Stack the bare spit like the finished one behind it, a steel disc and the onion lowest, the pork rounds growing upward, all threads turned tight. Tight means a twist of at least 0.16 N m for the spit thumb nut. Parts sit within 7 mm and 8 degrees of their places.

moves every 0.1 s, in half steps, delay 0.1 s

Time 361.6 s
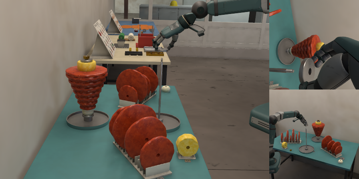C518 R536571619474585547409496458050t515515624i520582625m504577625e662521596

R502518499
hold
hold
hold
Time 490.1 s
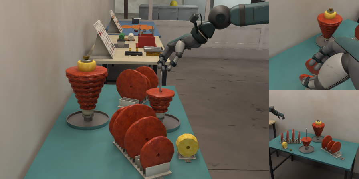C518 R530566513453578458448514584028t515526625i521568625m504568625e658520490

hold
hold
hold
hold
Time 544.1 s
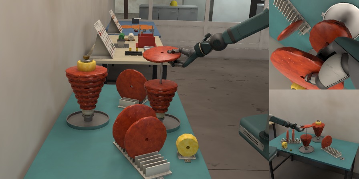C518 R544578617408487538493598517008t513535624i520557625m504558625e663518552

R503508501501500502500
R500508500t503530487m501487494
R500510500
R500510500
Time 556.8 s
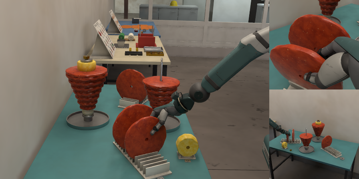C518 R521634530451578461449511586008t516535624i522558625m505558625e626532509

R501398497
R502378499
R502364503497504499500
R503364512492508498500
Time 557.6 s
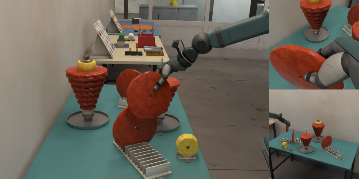C518 R523590537448575459465525590008t516536624i522558625m505559625e644523505

R518464567467548493500
R520468566468548495500
R523470567470548498500
R521472568472550502500
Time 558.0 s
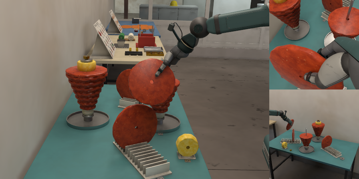C518 R526582551438569462497546588008t516536624i522558625m505559625e643524508

R522474569473552503500
R523476567476552507500
R523476567478550510500
R523478567480552513500
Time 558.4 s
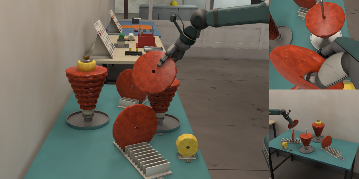C518 R531576567423559478528564572008t516536624i522558625m505559625e642525512

R523482567481552518500t505529486m500490495
R523486567483552521500
R522486565485550524500
R520488563487548528500
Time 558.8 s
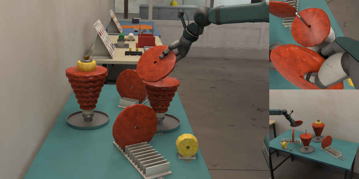C518 R534573579412548498540575553008t516536624i522558625m504559625e643525513

R520492563487546530500
R520494563489546534500
R519496562491544537500
R518498560492542539500
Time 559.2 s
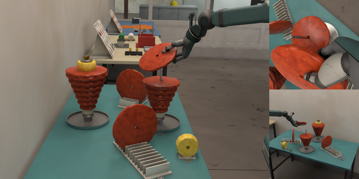C518 R538571595408526528534589531008t516536624i522558625m504559625e646524515

R520500559493540543500
R518504560494536545500
R517504558494534545500
R515508555496530544500
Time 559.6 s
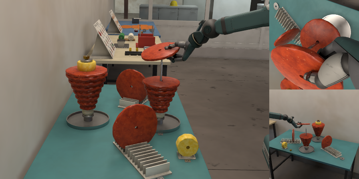C518 R541571608414501551512597519008t517536624i522558625m504558624e647524516

R511522538498520533500
R507534522498512518500
R504526509
R502510503t504529487i498479490
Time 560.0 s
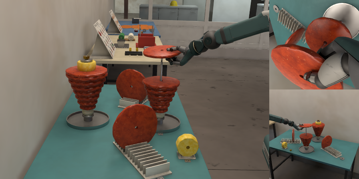C518 R543576614421489560499599517008t517536624i522558625m504558624e645526519

R502498499501500502500
hold
Rm500493497
R500498500
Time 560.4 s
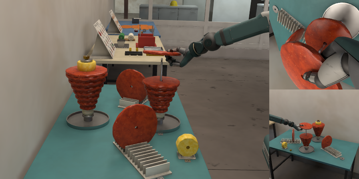C518 R543576614421488560498599517007t518536624i516559625m504556623e645526519

R501500502507498500500
R501504504512496499500
R503508508517494496500t502529487m501494498
R504510509519494497500
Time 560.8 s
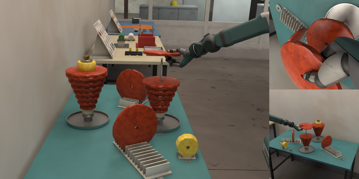C518 R543576615419486558499598522007t518536624i516559625m503556623e645526519

R504512507518494498500t501529486i504477490
R503512505512496499500
R502506503506498498500
hold
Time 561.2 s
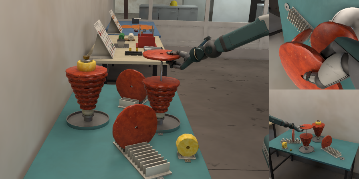C518 R543579616417482553500595532007t517536624i517559625m504557624e644526521

Rt501528487
hold
hold
R499504498
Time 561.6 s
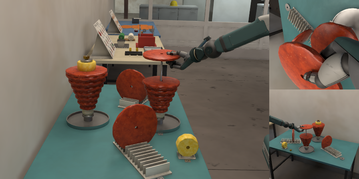C518 R543579616417482553500595532007t516536624i517559625m504557624e644527521

R499508498t500528487
R500512500
R502510499
R502510499
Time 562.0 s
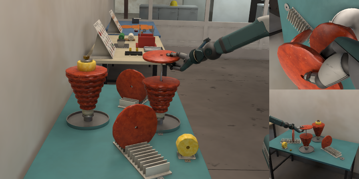C518 R543581616417482553500595532007t515536624i517559625m504557624e643527521

R500508500
R500506500
hold
hold
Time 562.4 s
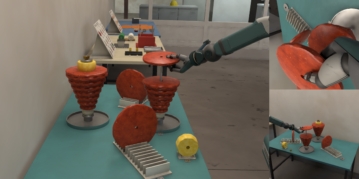C518 R543583616417482553500595532007t515536624i517559625m504557624e643527522

hold
R500512500
R500526500
R500542500495500496500
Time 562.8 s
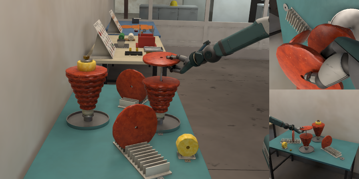C518 R543586616417482553500595532007t515536624i517559625m504558625e642528523

R502544499492500491500t500528487i503476489
R500542500488500489500
R500532500489500488500t500521491i503480492m500494497
R500520500493500493500t500507498i501494498m500498499
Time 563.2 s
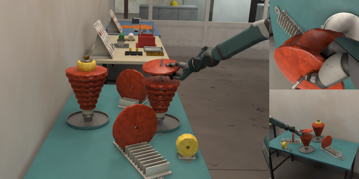C518 R543594616416492554507596525008t514536624i519558625m504558625e640529524

Rt501499500i498502500m500501500
Rt501498500i496505500m500503500
R498498501t501497500i498505500m500504500
Ri499503500
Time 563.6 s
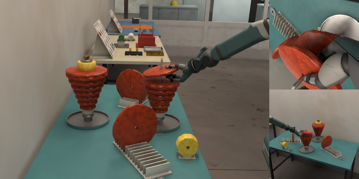C518 R543596616416494554509597524014t515533624i518562625m504561625e640530525

hold
Ri499499500
Rt500499499i499498499
hold
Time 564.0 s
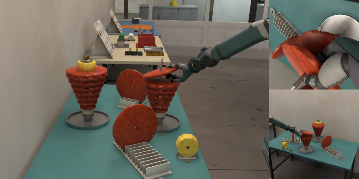C518 R544596616416494554509597524019t515531624i517566626m504564625e640530525

Ri499497499
Rt501499500i503498499m501500500
Rt501503500i505496499m501499500
R502498499500500500500t501509498i504493498m501497499
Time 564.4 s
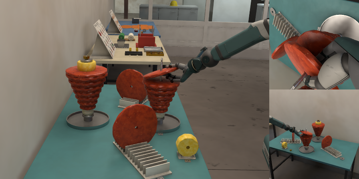C518 R543596616416494554509597524020t515530623i517566625m504564625e640530525

R512498492498500497500t501513497i502490498m500496499
R525498483494500494500t500509498
R535500477493502493500t500503499m500496498
R540504473492502491500t500499500i500495499m500498499
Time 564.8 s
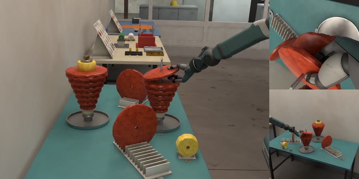C518 R546596614416498554512597521012t516537622i521564625m504563625e641529523

R538508475492502491500t500498501i500498500
R537514476492502491500t500497501i500501500m500501501
R533520478493500493500i501500500m500500501
R531524482493500493500t500499500
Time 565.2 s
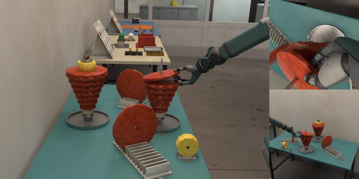C518 R554599609417506555517597515015t515533623i521564625m504563625e646526520

R531522482493502493500t500499500
R532516479494500492500t500496501i500501500m500503500
R526494471502492492500t500494501i499503500m500505500
R515476461509484489500t500494501
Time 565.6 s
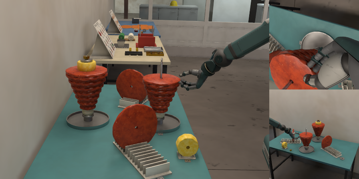C518 R560603605417513555523597512018t515531624i522564625m504564625e649524517

R492478455517470482500
R468492456522460476500i500501500
R455502458527456475500
R451502456529454476500
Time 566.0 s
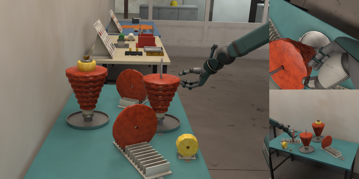C518 R557600596409518538531590530026t515526625i521567625m504568625e652522513

R452500453529454476500
R450498454528454477500
R451498456528456477500
R450498454529454478500
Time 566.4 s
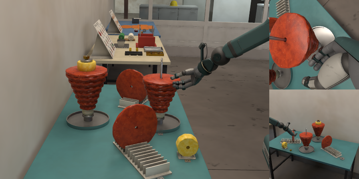C518 R546600584405531509530574560026t515526625i521567625m504568625e649523512

R450500454531454477500
R449500452530454480500
R450500454530454480500
R449498452530454480500
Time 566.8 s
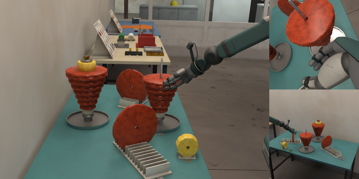C518 R537601576411544490519557580026t515526625i521567625m504568625e646524512

R449498452531454482500
R449498452531454482500t500499500i500501500m500501500
R449500452531454482500
R446498452531454482500
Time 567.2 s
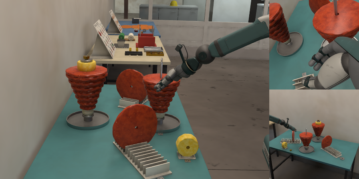C518 R527601566424560474497537593027t515526625i521568625m504568625e641525512

R448498451532454483500
R450498449532454486500
R450500449532454486500
R451502451530456487500
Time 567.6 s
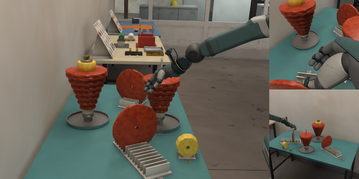C518 R517602556442575467469518594028t515526624i521568625m504568625e635528512

R465520466522468490500
R480532480511482495500
R492526491504494499500
hold
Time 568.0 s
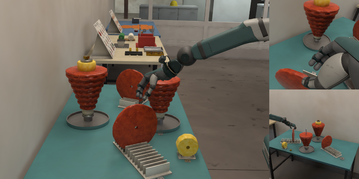C518 R511606550454582467452508587028t515526624i521568625m504568625e629531512

R501502497500500500500
hold
hold
hold
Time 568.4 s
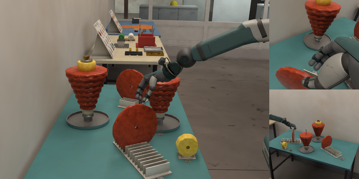C518 R511607550454582467452508587028t515526624i521568625m504568625e629531512

hold
hold
R501498502
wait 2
R500500500
hold
R500514500
R500538500
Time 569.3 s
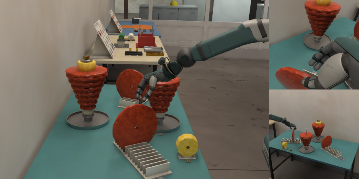C518 R511608550454582467452507587028t515526624i521568625m504568625e628532513

R500562500
R500580500
R502578499t500501500i500499500m500499500
R503560501
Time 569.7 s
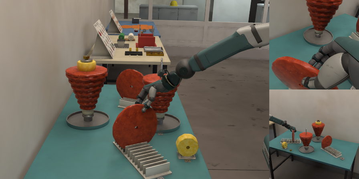C518 R511622550454583467452508587028t515526624i521568625m504568625e624535514

R501542502t500504500i500498500
R501532502t501508498i500496499m500498499
R500522500t500503500i500499500m500499500
Rt500499500m500498500
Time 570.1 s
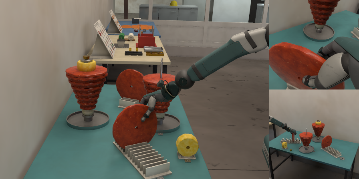C518 R511629550454582467452508587021t516531624i521565625m504567625e621537515

hold
Rt500503500i500496500m500495500
Rt500504500m500495500
Ri500495500m500495500
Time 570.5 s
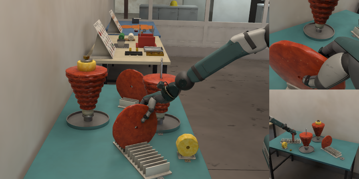C518 R511629550454582467452508587019t515530624i521564625m504564625e621538516

Rt500504500i500495500m500495500
Rt500504500i500496500m500495500
Rt500499500i500495500m500499500
Rt500506498i500497499m500498499
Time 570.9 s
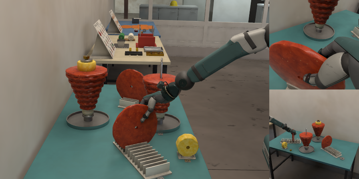C518 R511629550454582467452507587012t515533625i521559626m504559626e621538516

Rt502518493i500490496m500495497
Rt503530487i499484492m500491495
Rt504531486i499481491m500490495
hold
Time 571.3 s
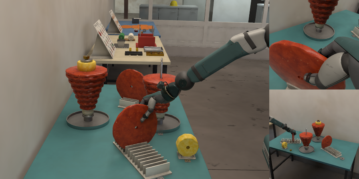C518 R511629550454582467452507587008t515535623i521558625m504558625e621538516

hold
Rt503529487
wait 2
R502472499
R503444501
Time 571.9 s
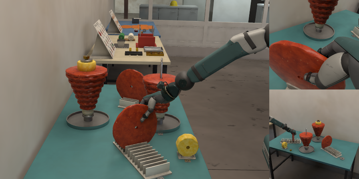C518 R511630550454582467452508587008t516535624i523557625m503558625e621538516

R505412511493510500500
R513398523482520498500
R519402536473530496500
R524418544468538495500
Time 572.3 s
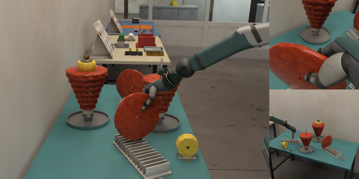C518 R512615552452581466458513590008t515535624i523557625m503558625e626533514

R527430547465542494500
R527432547468544495500
R528434546469546497500
R529438548470548498500
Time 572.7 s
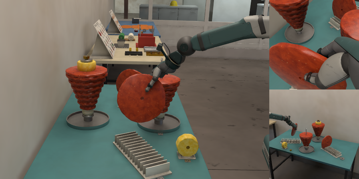C518 R517600562445575463485535593008t515535624i523557625m503558625e631531516

R528442549472548502500
R529446548474550505500
R528450546477550508500
R529452548479550512500t505529487m501490496
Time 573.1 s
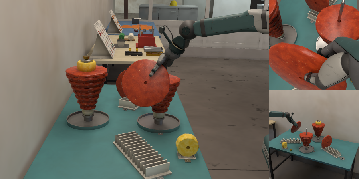C518 R523587573431566471519555581008t515535624i523557625m503558625e633530518

R529456548481550515500
R531462547481550518500
R530468545483550521500
R529470543484548523500
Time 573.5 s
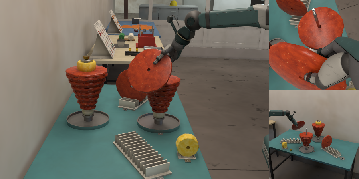C518 R529578584417555490538569562008t516535624i523557625m504559625e637529519

R529474543486546526500
R529478543488546529500
R529486543489546534500i497481491
R526488543490544535500
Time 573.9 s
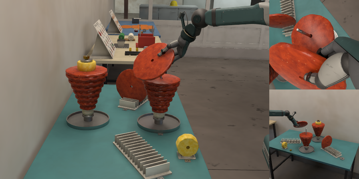C518 R533574592410541511542580544008t516535624i523557625m504559625e640527518

R525492541491540537500
R525496541492538539500
R524500539493536543500
R525500541494534545500
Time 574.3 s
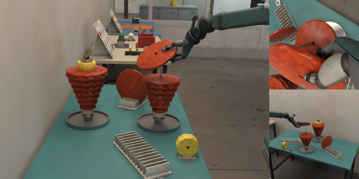C518 R538571602409519536530592527008t516535624i525557624m504559625e645525517

R522504541494532545500t505530486i495481491
R520506537493528543500
R515522526495520532500
R510532515498510518500
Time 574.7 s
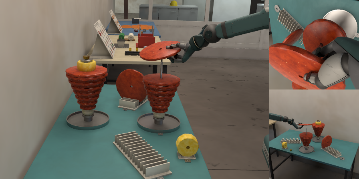C518 R543572611417494556505598518008t516535624i526556624m504559625e647525517

R504526507i494480490m501489495
hold
hold
Ri499482492m500491496
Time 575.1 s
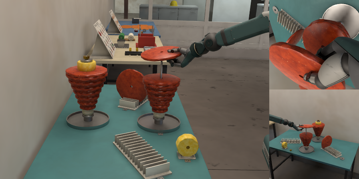C518 R544576613421489560499599517008t516535624i520557624m504558624e646525518

R502498499501500502500
R502504499504500507500i502483493m500493497
R503508501508500509500
R502512503509500511500
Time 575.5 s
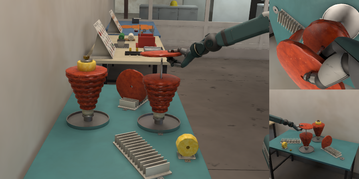C518 R544577613421486560497598519008t516535624i520558625m504557624e646525518

R502514503508500509500i499480492m501492497
R503508501504500507500
R502502499502500503500i497480491
Ri495480490
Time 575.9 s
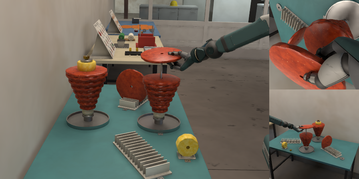C518 R545579614422480559492597523008t516535624i525557625m505558625e645526519

hold
hold
R500502500i497481491m500489495
R500508500t506531486i499482492m500490496
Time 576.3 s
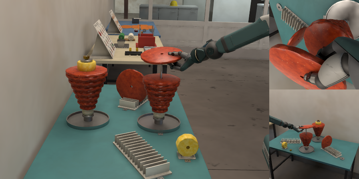C518 R545579614422480559492597523008t515535624i521557625m505558625e645526519

R502510499
R502510499
R502508499
R500510500
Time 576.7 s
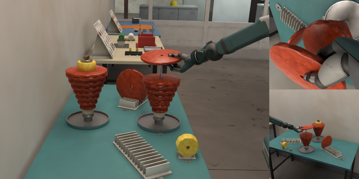C518 R545582614422480559492597523008t516535624i521558625m504558625e644526520

hold
hold
hold
R502512499
